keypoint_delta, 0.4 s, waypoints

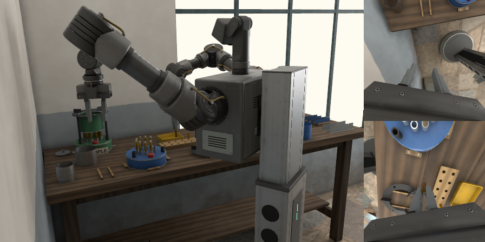R -46 441 1595, 0 100 0, -77 0 64, 10. L -308 261 1097, 0 100 0, 100 0 2, 41. Base. Camera 582, -1 25 97, 100 3 0

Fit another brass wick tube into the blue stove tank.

R416487388489499502510499494 L500500500500500499500500499 B500500500
